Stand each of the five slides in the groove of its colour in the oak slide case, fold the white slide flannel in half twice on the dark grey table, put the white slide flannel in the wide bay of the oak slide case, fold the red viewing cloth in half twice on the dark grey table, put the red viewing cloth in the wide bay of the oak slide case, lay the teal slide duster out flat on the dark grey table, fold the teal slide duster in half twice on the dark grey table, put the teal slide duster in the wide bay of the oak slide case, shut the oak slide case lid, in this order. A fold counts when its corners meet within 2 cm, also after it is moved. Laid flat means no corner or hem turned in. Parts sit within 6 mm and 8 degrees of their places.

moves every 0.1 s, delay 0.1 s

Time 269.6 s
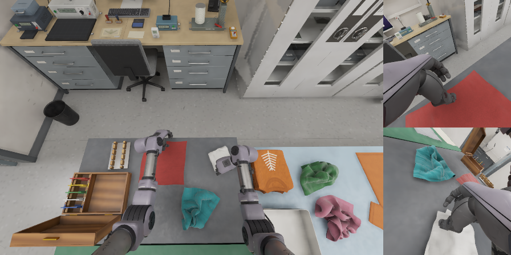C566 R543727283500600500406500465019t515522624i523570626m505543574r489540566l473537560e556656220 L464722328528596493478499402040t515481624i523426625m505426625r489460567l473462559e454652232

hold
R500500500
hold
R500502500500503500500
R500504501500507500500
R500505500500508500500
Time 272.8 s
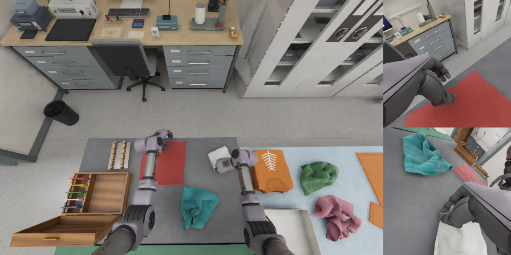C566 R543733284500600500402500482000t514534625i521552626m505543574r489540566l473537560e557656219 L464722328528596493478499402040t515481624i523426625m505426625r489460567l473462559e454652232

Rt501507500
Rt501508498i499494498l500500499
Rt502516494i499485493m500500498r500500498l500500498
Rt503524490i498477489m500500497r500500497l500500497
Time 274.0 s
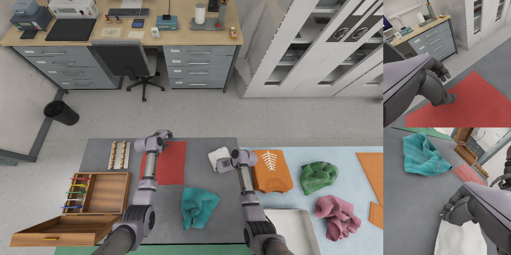C566 R543733284500600500402500482000t511539624i520548625m505544566r488541558l473538554e557656219 L464722328528596493478499402040t515481624i523426625m505426625r489460567l473462559e454652232

Rm500501498l500501498
Rr500501499
Rm500501499r500501499l500501499
Rl500501499
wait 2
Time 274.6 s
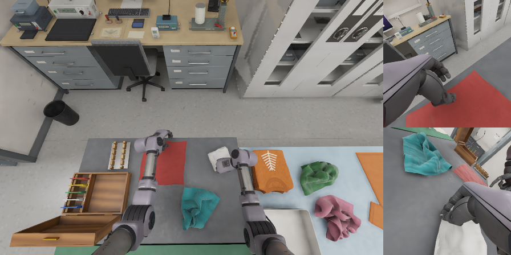C566 R543733284500600500402500482000t511539624i520548625m505545563r488543556l472540551e557656219 L464722328528596493478499402040t515481624i523426625m505426625r489460567l473462559e454652232

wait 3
R500498500
R500496500
R500494500
R500493500t506524491
R500494500
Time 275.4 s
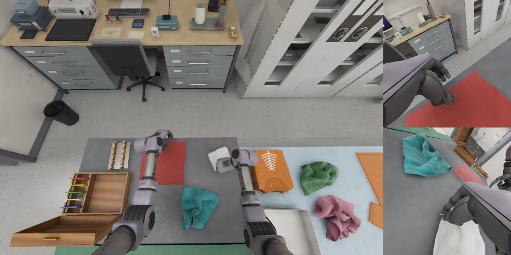C566 R543732284500600500402500482000t511539624i520547625m505545563r488543556l472540551e557656218 L464722328528596493478499402040t515481624i523426625m505426625r489460567l473462559e454652232

R500494500
R500494500i498479488
R500494500i499487492
hold
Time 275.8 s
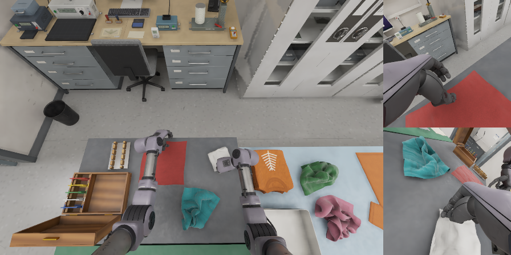C566 R543729284500600500402500482000t510549621i520538620m505545563r488543556l472540551e557656217 L464722328528596493478499402040t515481624i523426625m505426625r489460567l473462559e454652232

R500499500
Rt505492503i501513505m500499503r500499503l500499502
Rm500499506r500498506l500498505
Rt506514494i499493496m500499504
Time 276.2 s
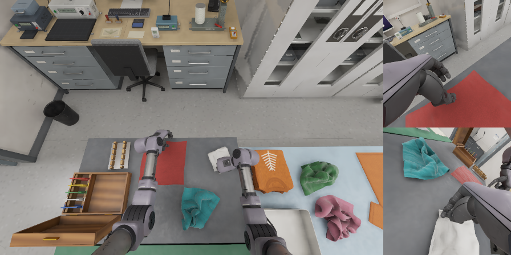C566 R543728284500600500402500482000t510550621i520538620m505545563r488543556l472540551e558656217 L464722328528596493478499402040t515481624i523426625m505426625r489460567l473462559e454652232

Rt504508498i500498500m500499508
Rt499485504i502524507m500500522r500500502l500500501
Rt500464506i505550506m500526549r500499503l500500502
Rt502446503i505555503m500552550r500499504l500499503
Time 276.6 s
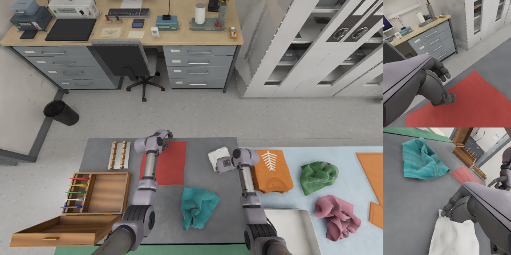C566 R543728284500600500402500482000t510549622i520544624m505542576r489541562l473538556e558656217 L464722328528596493478499402040t515481624i523426625m505426625r489460567l473462559e454652232

Rt502454498i504544496m500558530l500499503
Rt504471496m500537508
Rm500516500l500500501
Rm500506500
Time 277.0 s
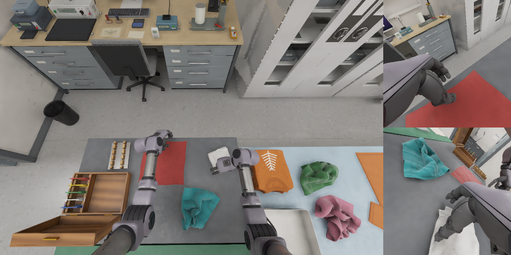C566 R543728284500600500402500482093t512493624i525601626m505600626r489540566l473537559e558656217 L464722328528596493478499402040t515481624i523426625m505426625r489460567l473462559e454652232

Rt502498500
hold
Rt501506501i500499500m500499499
R502500501501499501500t500510501i500496500m500495499
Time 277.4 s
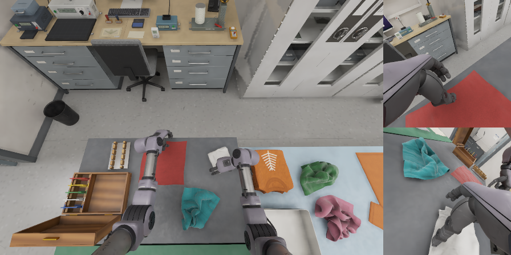C566 R543728284500600500402500482096t515487623i526603625m505606626r489540566l473537559e558656217 L464722328528596493478499402040t515481624i523426625m505426625r489460567l473462559e454652232

R504499501502499501500t500512501i499493500m500492500
R505499502502499501500t500511501i499494499m500490500
R505500502502499501500i500495498m500490500
R506500502503499501500i500495499m500489500
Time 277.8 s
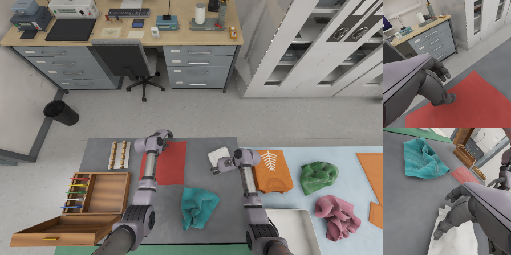C566 R544728284499600502402499481081t515500626i525594626m505598625r489540566l473537559e559656216 L464722328528596493478499402040t515481624i523426625m505426625r489460567l473462559e454652232

R506499502503500501500t499502498i499493500m500489500
R506500502503500501500t499505499i499490500m500489500
R506500503503499501500t500508500i499489500m500490500
R507499503503499501500t500510500i499494500m500495500
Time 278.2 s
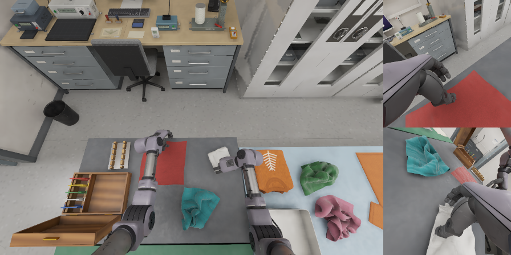C566 R547728286497600506402498480063t515506624i524585625m505583625r489540566l473537559e562656216 L464722328528596493478499402040t515481624i523426625m505426625r489460567l473462559e454652232

R507499502503499501500t500509500i500496500m500495500
R507500502503499501500t500503500i500497500
R507500503503499501500t500503500m500498500
R507499503503499502500t500504500i500497500m500498500
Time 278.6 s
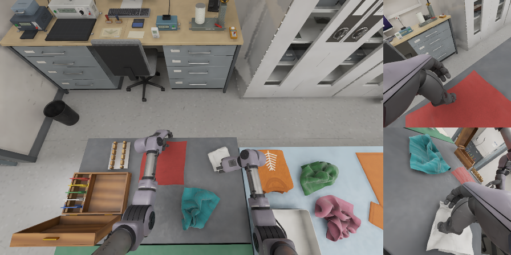C566 R550728287496599510402498479046t515516624i523577625m505576625r489540566l473537559e565656215 L464722328528596493478499402040t515481624i523426625m505426625r489460567l473462559e454652232

R507499502503499502500t500501500i500499500m500500501
R507499502503499501500t500501500m500501500
R506500502503499501500m500501500
R505500502503499501500
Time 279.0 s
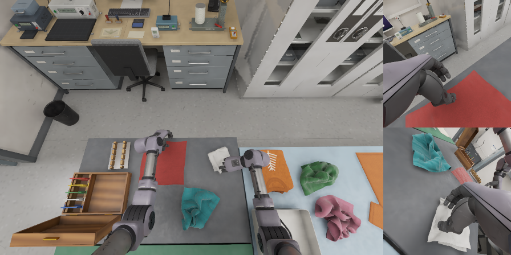C566 R553727288493599515403497477043t515518624i523575625m505575626r489540566l473537559e569655215 L464722328528596493478499402040t515481624i523426625m505426625r489460567l473462559e454652232

R505500502502499501500
R505500502502499501500
R504500502502499501500
R502504500
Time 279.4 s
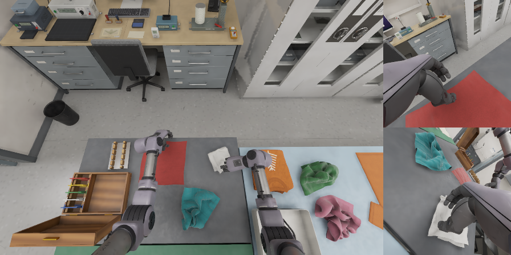C566 R555727289492598518403496475043t515518624i523575625m505576625r489540566l473537559e571655215 L464722328528596493478499402040t515481624i523426625m505426625r489460567l473462559e454652232

R500509500
R500511500
R500510500
R500507500
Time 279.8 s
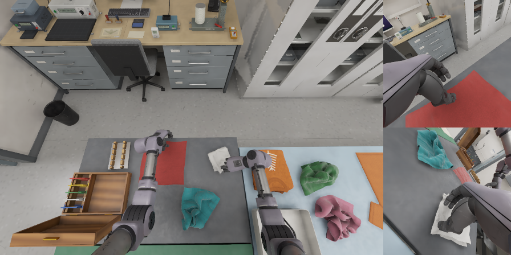C566 R555730289491598519403496475043t515518624i523575625m505576625r489540566l473537559e571655216 L464722328528596493478499402040t515481624i523426625m505426625r489460567l473462559e454652232

R499505500
R500504500
R500504500
hold
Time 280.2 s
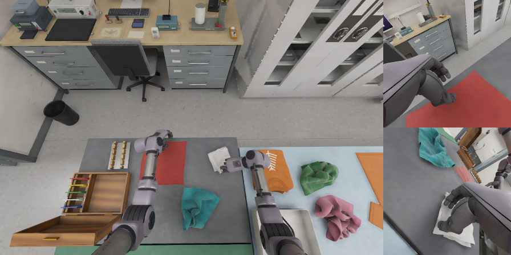C566 R555733289491598519403496475043t515518624i523575625m505576625r489540566l473537559e571655217 L464722328528596493478499402040t515481624i523426625m505426625r489460567l473462559e454652232

Rt500499500
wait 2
Rt500503500i500496500m500496500
Rt500504500i500495500m500495500
Rt500504500i499495500m500495500
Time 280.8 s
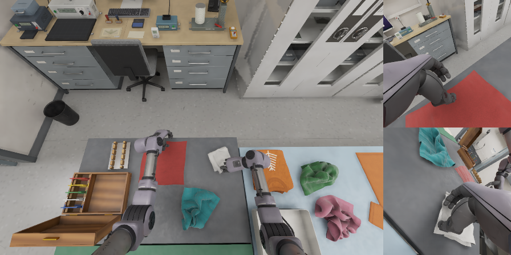C566 R555733289491598519403496475039t515519624i523573625m505574625r489540566l473537559e570655217 L464722328528596493478499402040t515481624i523426625m505426625r489460567l473462559e454652232

Rt501504500i499495500m500495500
Rt501504500i499495500m500495500
Rt501504500i499494500m500495500
Rt501504500i499494500m500495500
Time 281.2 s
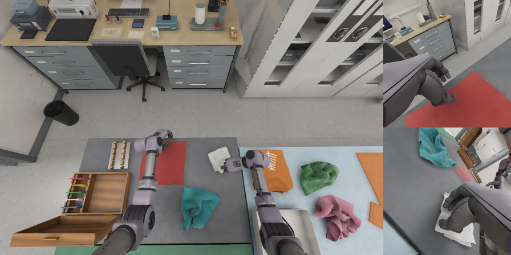C566 R555733290491598519403496475030t514523624i522568626m505568625r489540566l473537559e571655217 L464722328528596493478499402040t515481624i523426625m505426625r489460567l473462559e454652232

Rt500504500i499494500m500495500
Rt500504500i499494500m500495500
Rt501504500i499494500m500495500
Rt501505500i499493500m500494500
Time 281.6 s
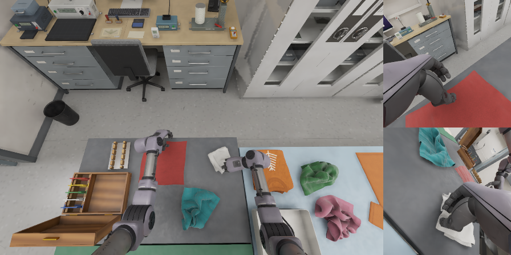C566 R555733289491598519403496475018t514527624i522560626m505561626r489540566l473537559e571655217 L464722328528596493478499402040t515481624i523426625m505426625r489460567l473462559e454652232

Rt501505500i499493500m500494500
Rt501505500i499493499m500494499
Rt500505500i499492498m500494499
Rt500506500m500494500
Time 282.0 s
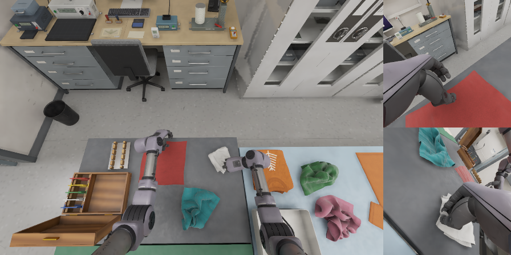C566 R555733290491598519403496475006t515531625i521552626m505554625r489540566l473537559e571655217 L464722328528596493478499402040t515481624i523426625m505426625r489460567l473462559e454652232

Rt500507500m500495500
R500502499t501502499m500494499
Rt502514496i500494498m500494497r500500499l500500499
Rt503523492i499489496m500489494r500500497l500500498
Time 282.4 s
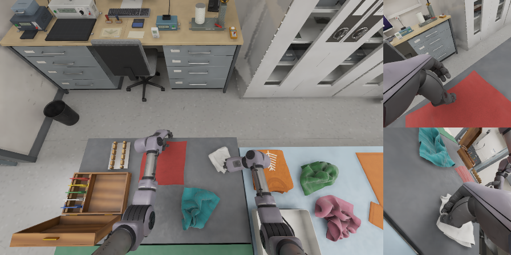C566 R555733290491598519403496475003t515532625i521550625m505550626r489540566l473537559e571655217 L464722328528596493478499402040t515481624i523426625m505426625r489460567l473462559e454652232

Rt503531488i499485494m500487492l500500497
Rr500500497
Rr500500497l500500498
Rl500500498
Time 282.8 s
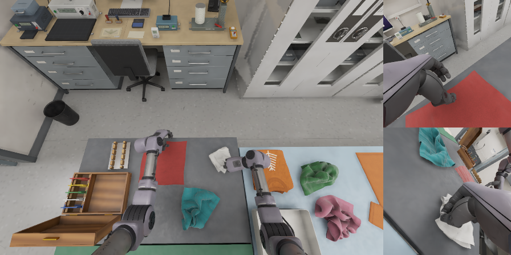C566 R555733290491598519403496475000t515535625i521549625m505549625r489540562l473537556e571655217 L464722328528596493478499402040t515481624i523426625m505426625r489460567l473462559e454652232

Rr500500497l500500498
Rm500488493l500500498
Rr500501497l500501498
Rl500501498
hold
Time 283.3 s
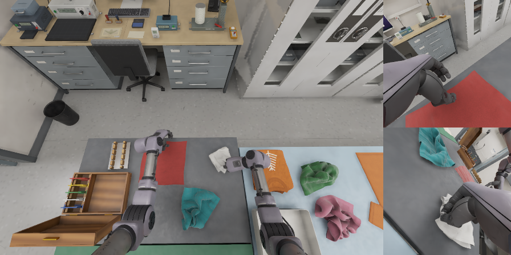C566 R555733290491598519403496475000t515535625i521550625m505549625r489540558l473538553e571655217 L464722328528596493478499402040t515481624i523426625m505426625r489460567l473462559e454652232

Rr500501499l500501499
Rl500501499
Rr500501499
Rr500501499l500501499
hold
Rr500501500
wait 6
R500498499
R500494499
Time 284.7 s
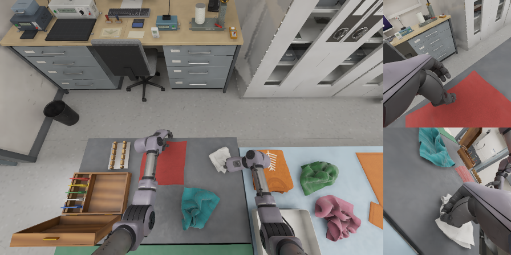C566 R555733290491598519403496475000t515535625i521550625m505549625r488543556l472540551e571655217 L464722328528596493478499402040t515481624i523426625m505426625r489460567l473462559e454652232

R500490500
R499488501
R499487503
R499487504
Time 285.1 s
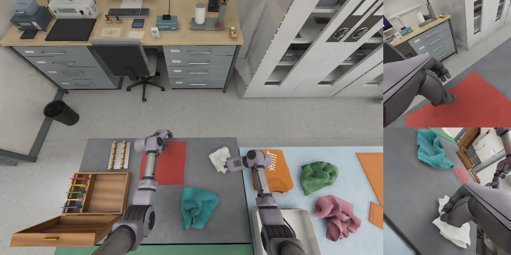C566 R555730289491598519403496475000t515535625i521550625m505549625r488543556l472540551e571655216 L464722328528596493478499402040t515481624i523426625m505426625r489460567l473462559e454652232

R499487505
R498486505
R497488506
R497489507
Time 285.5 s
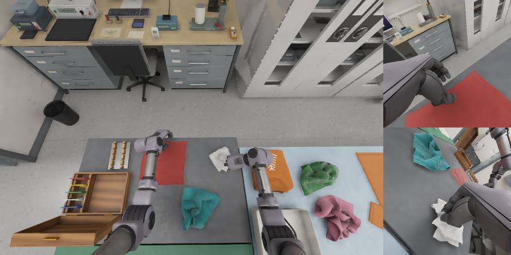C566 R555724291491598519403496475000t515535625i521550625m505549625r488543556l472540551e572655216 L464722328528596493478499402040t515481624i523426625m505426625r489460567l473462559e454652232

R497490507
R498492506
R499496503
hold
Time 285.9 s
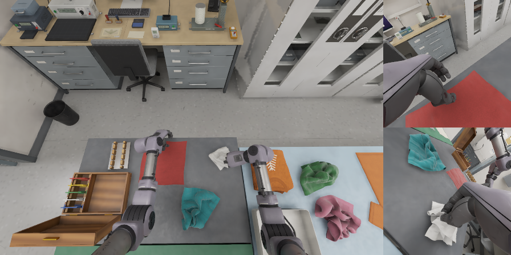C566 R553719294491598519403496475000t515535625i521550625m505549625r488543556l472540551e571655217 L464722328528596493478499402040t515481624i523426625m505426625r489460567l473462559e454652232

R500500500
hold
R500499501
R499495503
R498490507
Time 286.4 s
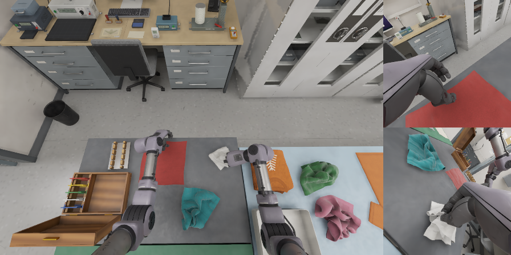C566 R553719295491598519403496475000t515535625i521550625m505549625r488543556l472540551e571655218 L464722328528596493478499402040t515481624i523426625m505426625r489460567l473462559e454652232

R496486510
R495485513
R494486514
R494488516
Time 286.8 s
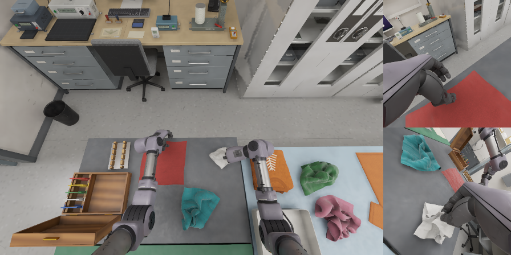C566 R552713299491598519403496475000t515535625i521550625m505549625r488543556l472540551e570654221 L464722328528596493478499402040t515481624i523426625m505426625r489460567l473462559e454652232

R493489519
R493490521
R492493521
R492496521
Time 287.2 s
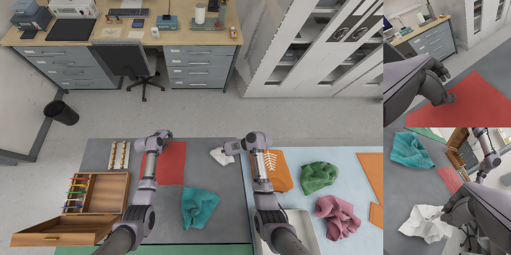C566 R549708308491598519403496475000t515535625i521550625m505549625r488543556l472540551e567653228 L464722328528596493478499402040t515481624i523426625m505426625r489460567l473462559e454652232

R492499520
R493501519
R494503517
R496503513
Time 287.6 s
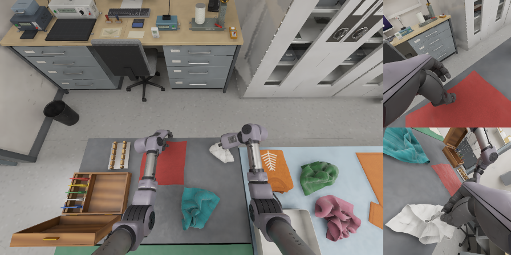C566 R545708316491598519403496475000t515535625i521550625m505549625r488543556l472540551e563651237 L464722328528596493478499402040t515481624i523426625m505426625r489460567l473462559e454652232

R499500503
R501497493
R503497487
R504497486
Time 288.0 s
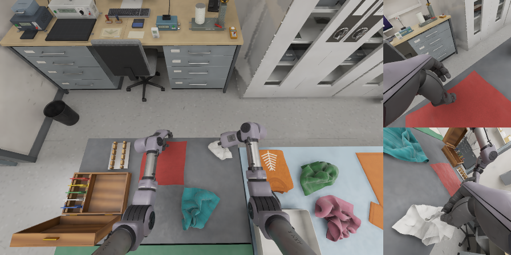C566 R545708316491598519403496475000t515535625i521550625m505549625r488543556l472540551e562651239 L464722328528596493478499402040t515481624i523426625m505426625r489460567l473462559e454652232

R505500485
R505503483
R505507483
R504509484
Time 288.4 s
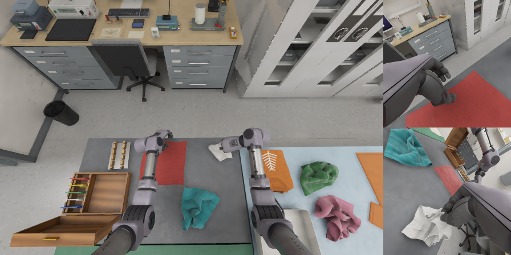C566 R547708309491598519403496475000t515535625i521550625m505549625r488543556l472540551e565653232 L464722328528596493478499402040t515481624i523426625m505426625r489460567l473462559e454652232

R504510485
R503511486
R502512488
R502512490
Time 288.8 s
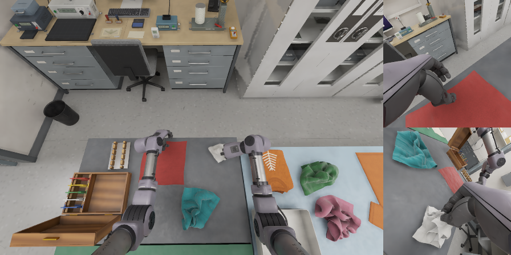C566 R549713303491598519403496475000t515535625i521550625m505549625r488543556l472540551e567654226 L464722328528596493478499402040t515481624i523426625m505426625r489460567l473462559e454652232

R502511492
R501510493
R500506496
hold
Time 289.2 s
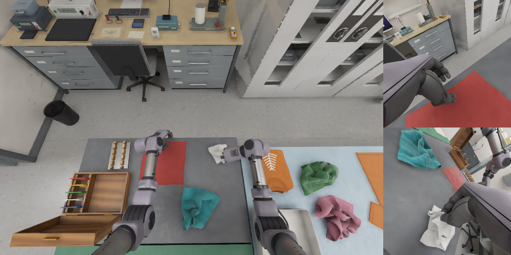C566 R549717300491598519403496475000t515535625i521550625m505549625r488543556l472540551e567655223 L464722328528596493478499402040t515481624i523426625m505426625r489460567l473462559e454652232

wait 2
B500499500
R498500499 B500498500
R497500498 B501497500
R494500497 B503495499
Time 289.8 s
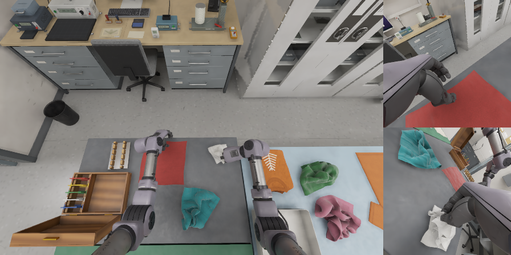C566 R549718299491598519403496475000t515535625i521550625m505549625r488543556l472540551e567655222 L464722328528596493478499402040t515481624i523426625m505426625r489460567l473462559e454652232

R492500497 B504493499
R492499497 B504491499
R490499496 B505490499
R488500494 B506489498
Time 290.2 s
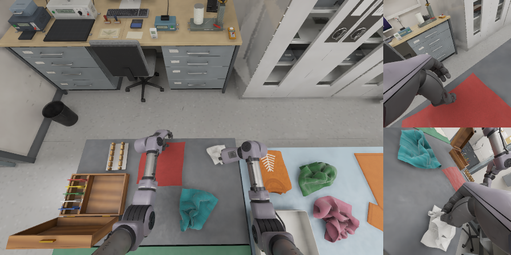C566 R544720294491598519403496477000t515535625i521550625m505549625r488543556l472540551e561657216 L463724326528596492476499403040t515481624i523426625m505426625r489460567l473462559e451654230

R487500495 B506488498
R486500494 B506487498
R486500493500499500500 B507486499
R485500493 B507486498
